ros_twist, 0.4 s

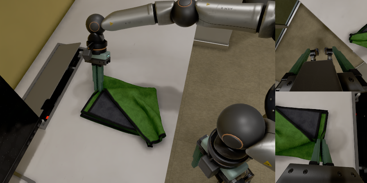R 522 -532 19, 25 36 -90, 64 -76 -12, 6. L 473 -31 213, 0 0 -100, 0 -100 0, 80. Camera 708 74 798, -30 -53 -79, -86 50 0

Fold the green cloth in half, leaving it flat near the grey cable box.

right_twist: {linear: {x: -0.004, y: 0.007, z: 0.000}, angular: {x: -0.01, y: 0.00, z: 0.02}}
right_gripper: {position: 0.006}
left_twist: {linear: {x: 0.000, y: 0.000, z: 0.000}, angular: {x: 0.00, y: 0.00, z: 0.00}}
left_gripper: {position: 0.080}
